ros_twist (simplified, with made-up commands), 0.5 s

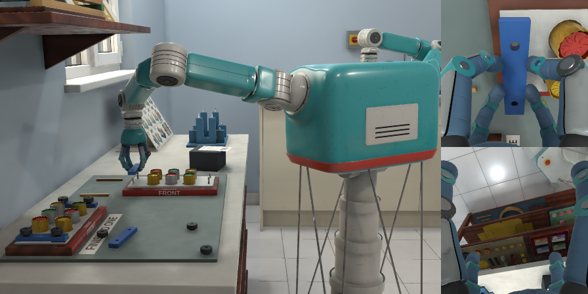R 281 -266 257, 0 0 -100, 0 100 0, 126, tips 0 -73 123, 72 0 123, 0 72 123, -72 0 123. L 348 611 83, 0 0 -100, 28 -96 0, 32, tips 0 23 122, 22 0 122, 0 -22 122, -23 0 122. Base. Camera -1173 1026 457, 89 -42 -20, -43 -90 -2

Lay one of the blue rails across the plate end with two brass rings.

right_twist: {linear: {x: 0.000, y: 0.000, z: 0.000}, angular: {x: 0.00, y: 0.00, z: 0.00}}
right_gripper: {position: 0.126}
right_thumb: {thumb_x: 0.000, thumb_y: 0.000, thumb_z: 0.000}
right_index: {index_x: 0.000, index_y: 0.000, index_z: 0.000}
right_middle: {middle_x: 0.000, middle_y: 0.000, middle_z: 0.000}
right_ring: {ring_x: 0.000, ring_y: 0.000, ring_z: 0.000}
left_twist: {linear: {x: -0.002, y: 0.004, z: -0.062}, angular: {x: 0.00, y: 0.00, z: 0.03}}
left_gripper: {position: 0.017}
left_thumb: {thumb_x: 0.000, thumb_y: 0.000, thumb_z: 0.000}
left_index: {index_x: 0.000, index_y: 0.000, index_z: 0.000}
left_middle: {middle_x: 0.000, middle_y: 0.000, middle_z: 0.000}
left_ring: {ring_x: 0.000, ring_y: 0.000, ring_z: 0.000}
cmd_vel: {linear: {x: 0.000, y: 0.000}, angular: {z: 0.000}}
